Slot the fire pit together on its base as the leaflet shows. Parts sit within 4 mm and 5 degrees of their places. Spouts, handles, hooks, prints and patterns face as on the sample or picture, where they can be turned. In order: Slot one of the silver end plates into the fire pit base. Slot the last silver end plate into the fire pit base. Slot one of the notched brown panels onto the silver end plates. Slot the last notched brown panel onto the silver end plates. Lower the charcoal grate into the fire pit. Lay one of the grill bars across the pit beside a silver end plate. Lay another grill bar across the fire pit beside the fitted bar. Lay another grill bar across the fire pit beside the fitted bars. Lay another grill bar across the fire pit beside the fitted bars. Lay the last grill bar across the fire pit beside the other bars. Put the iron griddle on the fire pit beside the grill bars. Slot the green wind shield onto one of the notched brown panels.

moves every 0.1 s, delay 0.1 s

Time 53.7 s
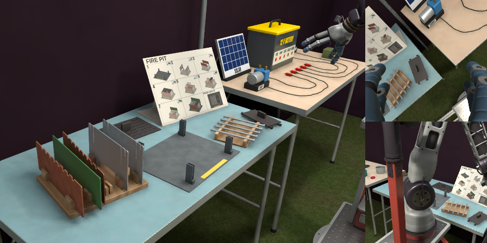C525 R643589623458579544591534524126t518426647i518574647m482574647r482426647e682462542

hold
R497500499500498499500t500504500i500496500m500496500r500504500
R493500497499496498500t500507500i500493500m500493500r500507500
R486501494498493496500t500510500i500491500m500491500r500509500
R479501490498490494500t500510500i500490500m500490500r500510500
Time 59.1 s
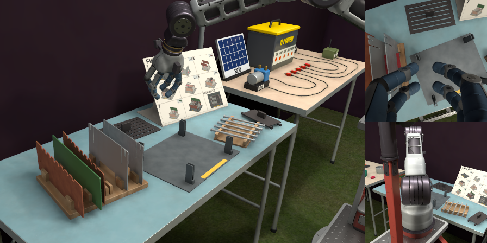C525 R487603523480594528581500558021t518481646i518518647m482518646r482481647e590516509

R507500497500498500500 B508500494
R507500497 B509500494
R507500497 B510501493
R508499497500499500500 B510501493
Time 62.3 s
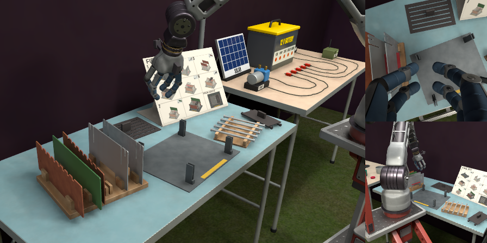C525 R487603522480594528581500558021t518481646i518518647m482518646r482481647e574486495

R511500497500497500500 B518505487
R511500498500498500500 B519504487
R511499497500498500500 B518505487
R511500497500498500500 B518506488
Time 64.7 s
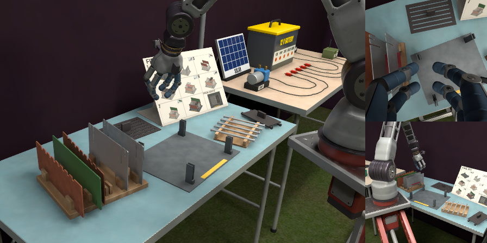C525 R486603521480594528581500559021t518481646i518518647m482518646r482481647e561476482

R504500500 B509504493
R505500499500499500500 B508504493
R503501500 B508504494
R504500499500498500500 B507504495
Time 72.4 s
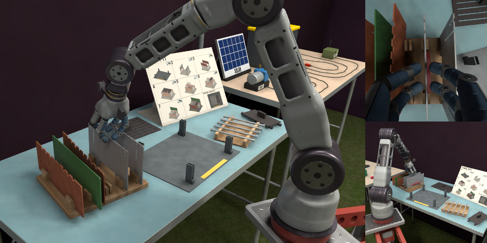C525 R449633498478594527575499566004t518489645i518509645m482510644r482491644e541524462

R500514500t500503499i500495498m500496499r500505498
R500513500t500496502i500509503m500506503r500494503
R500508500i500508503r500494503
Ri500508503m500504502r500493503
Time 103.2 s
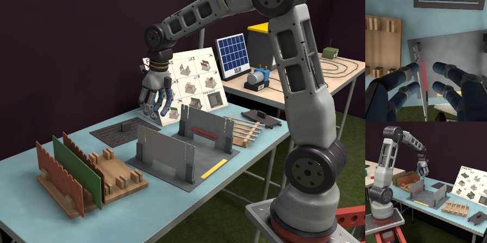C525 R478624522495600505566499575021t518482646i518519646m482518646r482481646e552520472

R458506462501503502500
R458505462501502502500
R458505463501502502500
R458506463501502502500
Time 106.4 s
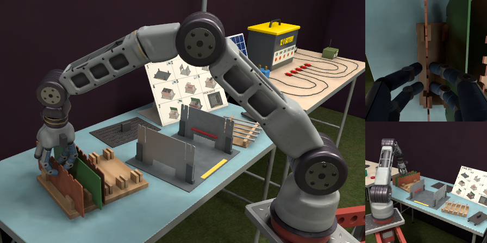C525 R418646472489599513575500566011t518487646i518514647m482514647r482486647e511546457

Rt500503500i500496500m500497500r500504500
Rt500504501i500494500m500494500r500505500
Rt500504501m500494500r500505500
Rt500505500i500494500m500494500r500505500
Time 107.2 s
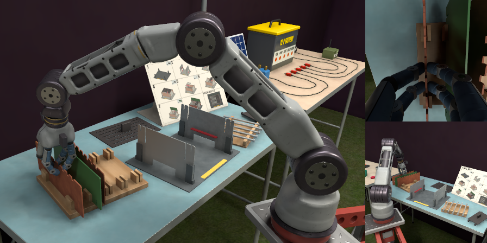C525 R418646472489599513575499566000t518493646i518506647m482506646r482494646e511546457

Rt500528481i500461469m500461469r500538470
Ri500461470m500462470r500538471
Rt500527482r500537472
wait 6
R500493499
R500486499
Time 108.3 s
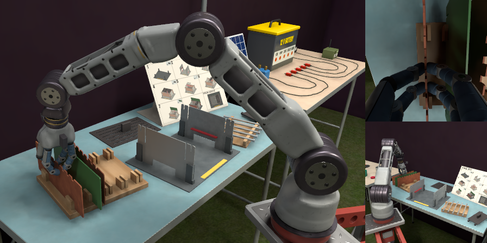C525 R418646472489599513575499566000t518494646i518506646m482506646r482494646e511546457

R499473500
R499462500
R500451500
R502449500
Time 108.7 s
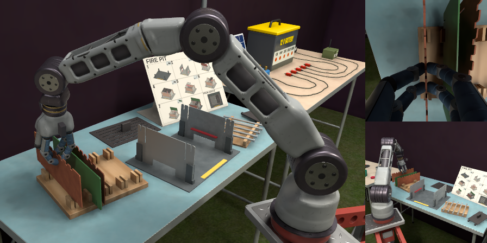C525 R418633472489599513575499566000t518494646i518506646m482506646r482494646e515542456

R507449504500497500500
R514454508500493500500
R525460514500488500500
R534470518500484500500
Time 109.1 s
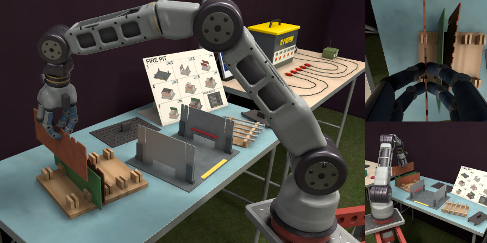C525 R423615474488598512569500572000t518494646i518506646m482506646r482494646e523534457

R539480521500482500500
R540488522500481500500
R541494522500481500500
R541496522500480500500
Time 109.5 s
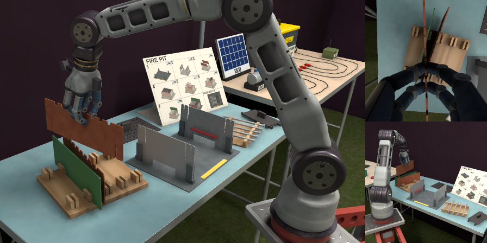C525 R439610483484598508548500588000t518494646i518506646m482506646r482494646e539524460

R541497522500480500500
R540497523501480500500
R541497522501481500500
R540498522500481500500
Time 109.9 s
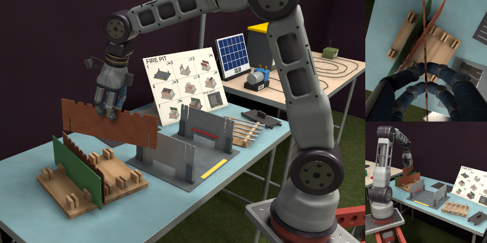C525 R456609491482598504522500598000t518494646i518506646m482506646r482494646e553518461

R541497522500481499500
R540497522500480499500
R540497522500480500500
R540498523500480500500
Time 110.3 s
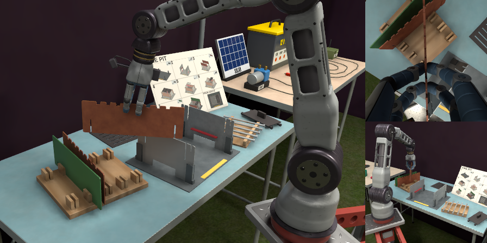C525 R473609499482598499495500600000t518494646i518506646m482506646r482494646e564515462

R541497523500481500500
R541497522500480499500
R541498522501480499500
R540498522501480500500
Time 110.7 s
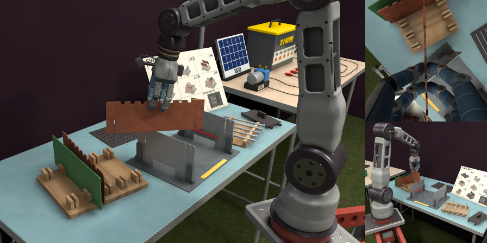C525 R489609507483598494468500595000t518494646i518506646m482506646r482494646e573513461

R540497522500481500500
R540497522500481499500
R540498523500480499500
R540498522500480499500
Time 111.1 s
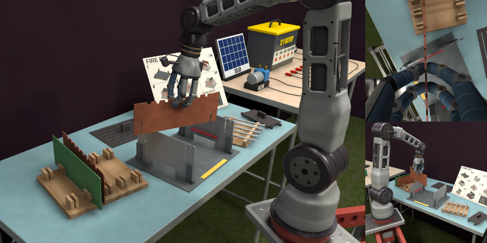C525 R506609516485598489443500582000t518494646i518506646m482506646r482494646e578512461

R540498522500480500500
R539499521501481500500
R535500520501483499500
R529501516500486499500
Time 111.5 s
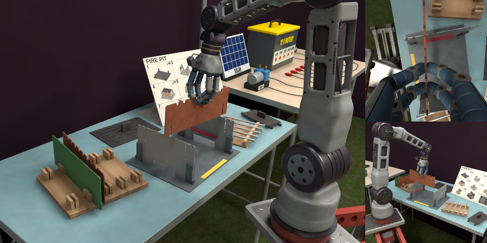C525 R522609524488598486424500565000t518494646i518506646m482506646r482494646e581512462

R519504511500490499500
R510506505
R503504502
hold
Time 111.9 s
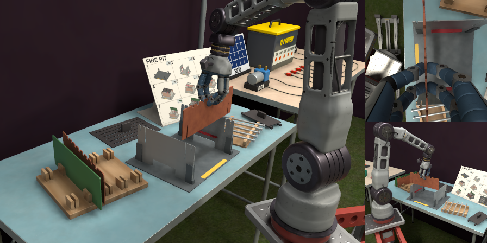C525 R527612526490598485419501558000t518494646i518506646m482506646r482494646e581512463

hold
R500498500
R500498500500499500500
Rt500526483i500461469
hold
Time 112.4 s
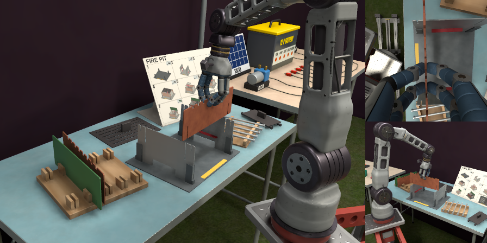C525 R527612527490598485418501557000t518494646i518506646m482506646r482494646e581512463

R500500500
R500502500
R500505500501500501500
R500506500
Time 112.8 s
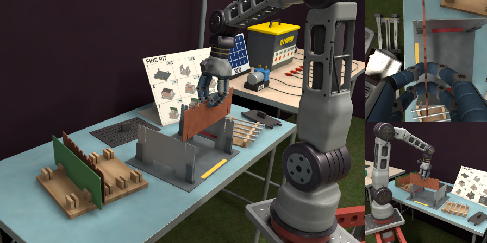C525 R527613527490598485418500557000t518494646i518506646m482506646r482494646e580513464

R500507500
R500509500
R500510499
R500511500
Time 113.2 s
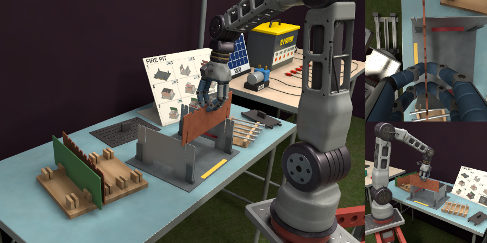C525 R527618526489598486418499557000t518494646i518506646m482506646r482494646e580513465

R500511500
R501512500
R501512500
R500511500
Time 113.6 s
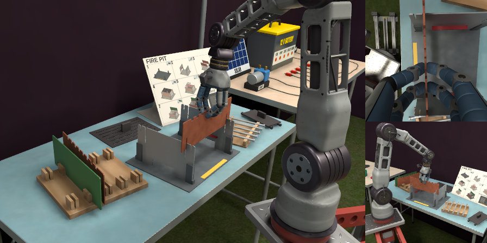C525 R527623526489598485418500557000t518494646i518506646m482506646r482494646e578513467

R500510500
R500509500
R500506501
hold
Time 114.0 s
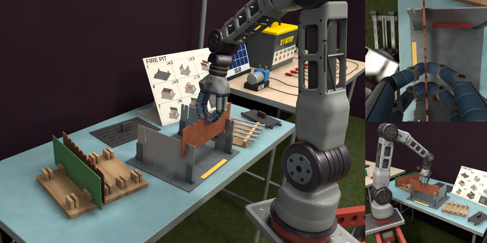C525 R527628526489598485418500557000t518494646i518506646m482506646r482494646e577514469

hold
R500498500
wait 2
R500502500
R500507500
R500515500
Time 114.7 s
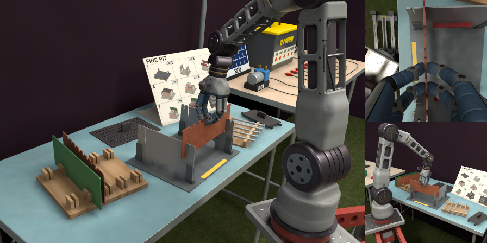C525 R527629526489598486418500557000t518494646i518506646m482506646r482494646e576514470

R500519500
R500522501
R500519501
R500515500
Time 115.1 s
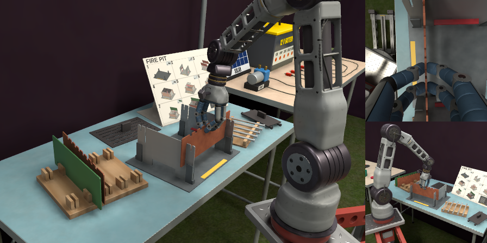C525 R527637526489598485418500557000t518494646i518506646m482506646r482494646e573516475

R500509500
hold
hold
R500501500t500520488i500468478m500470480r500530481
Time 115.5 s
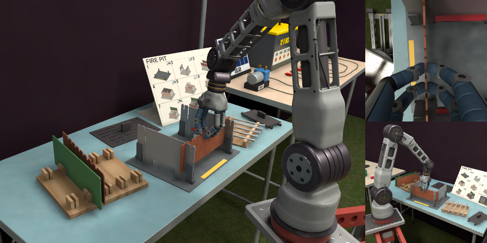C525 R527641526489598486418499557000t518492646i518507647m482507647r482492646e572516476

Rt500507497i500488494m500489495r500511495
Rt500499500i500500501m500500501r500501500
Ri500501500m500501500r500500499
Rr500500499
Rt500500499i500500499m500500499
Rt500498499i500502499m500502499r500498500
Rt500493500i500508500m500508500r500494501
Rt500489500i500512500m500512500r500489500
Rt500493501i500509501m500509501r500492501
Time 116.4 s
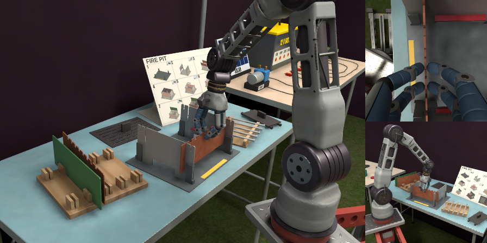C525 R527641526489598486418499557010t518486646i518512646m482512646r482487646e572516476

Ri500504500m500504500r500496500
Ri500501500m500501500
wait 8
R500493500
R500484500
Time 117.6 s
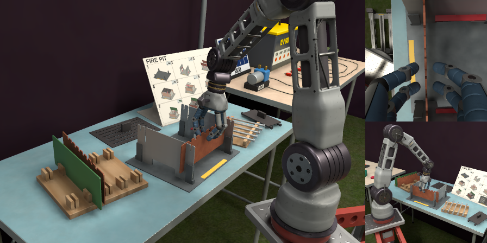C525 R527641526489598486418500557021t518481647i518519646m482519646r482482646e573516476

R495471498500503500500
R488464496500507500500
R478468491501512499500
R470477488501516499500
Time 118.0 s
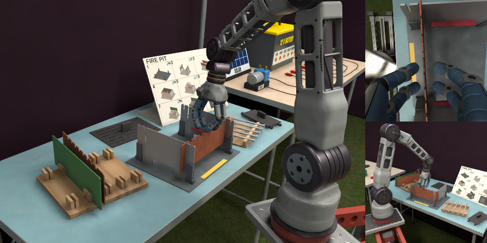C525 R524629525489598487422499562021t518481647i518519646m482519646r482482646e576514469

R465486486501519499500
R465489486501520499500
R464493486501520499500
R464495486501520499500
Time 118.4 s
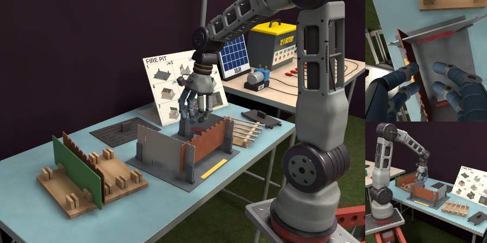C525 R510623520488599492441500580021t518481647i518519646m482519646r482482646e573514466

R464496486501520499500
R464496486500520499500
R465497486500520499500
R465499486500520498500
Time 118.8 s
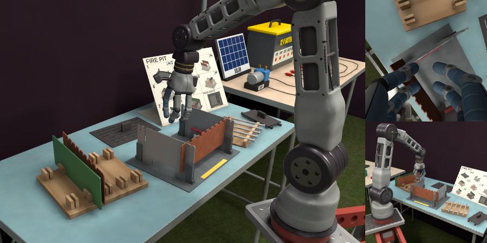C525 R495622515489599496465500594021t518481647i518519646m482519646r482482646e567515467

R464499485500520498500
R464500486500520499500
R465500486500520499500
R465501486500520499500
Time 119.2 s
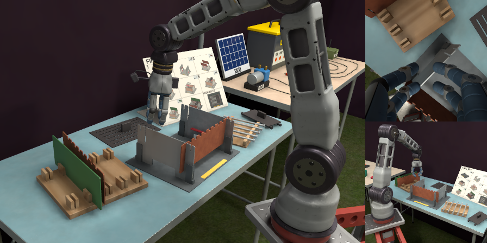C525 R481621510491600500492500600021t518481647i518519646m482519646r482482646e559517467

R464502486500520498500
R464503486500520498500
R464504486500520498500
R465504486499520499500
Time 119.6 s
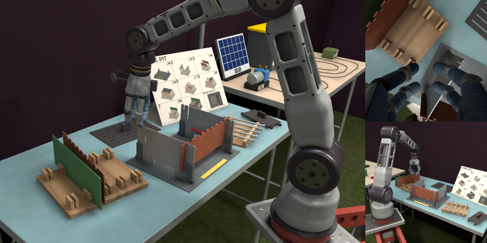C525 R466622505494600502520499598021t518481647i518519646m482519646r482482646e547522468

R464505487499520499500
R464506487499520499500
R464507486499519499500
R465507486499519499500
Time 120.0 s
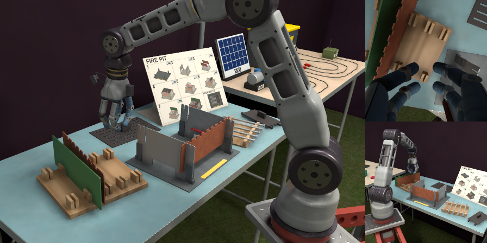C525 R452624500497600502547500588021t518481647i518519646m482519646r482482646e535528469

R465508486499520498500
R465508487499520499500
R466508487499519499500
R469508488499517499500
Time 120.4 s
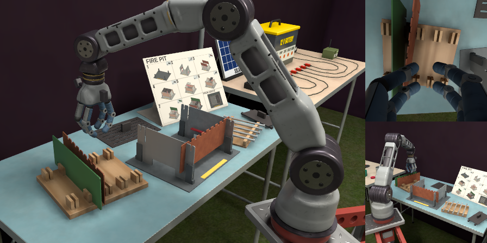C525 R437627495500600501569499572021t518481647i518519646m482519646r482482646e523537469

R477510491499512499500
R487511495499507500500
R495507499
R499503500
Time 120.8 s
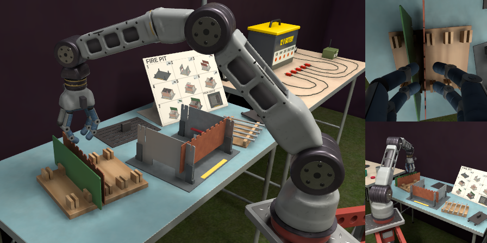C525 R429631492501600500579499561021t518481647i518519646m482519646r482482646e516543469

hold
hold
R501500501499500502500t500504500i500497500m500497500r500503500
R501501501497500504500t500505500i500496500m500496500r500504500
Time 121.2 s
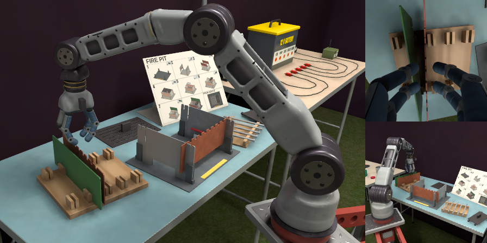C525 R429632492500600500579500561020t518482647i518518646m482518646r482482646e517542469

R502502502494501508500i500496500m500496500r500504500
R502504502491500510500t500503499i500497499m500497499r500503499
R503504503489500513500t500509497i500488496m500488496r500512496
R503505503488500514500t500501500i500499500m500499500r500501500
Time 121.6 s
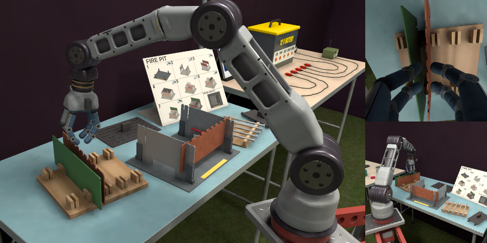C525 R430633492487598489578517560007t518489645i518512645m482512645r482489645e522538472

R504505503488500515500t500503499i500495499m500495499r500505499
R504506503488500515500t500496501i500504502m500504502r500495502
R504506503489500514500t500497501
R503507503490500513500
